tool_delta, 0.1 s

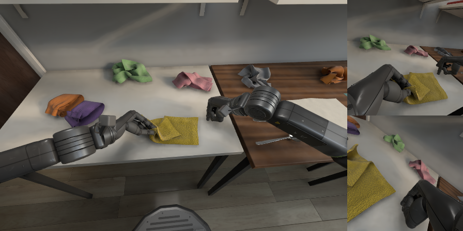R 150 455 343, -18 98 -2, -39 -5 92, 0, tips 21 44 80, 17 47 124, 6 44 74, -10 41 66, -22 38 60. L -73 414 263, 74 67 6, 8 0 -100, 3, tips 14 -36 125, 22 -52 126, 3 -56 126, -11 -44 120, -28 -49 110. Base. Head -5 42. Camera 468, 1 79 62, 100 -2 0

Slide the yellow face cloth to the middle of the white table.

R500500501t500500500i500501501m500500500r500500501l500500500 L500500500500500500497t505467485i497521490m501509496r499499500l500500500 B500500500
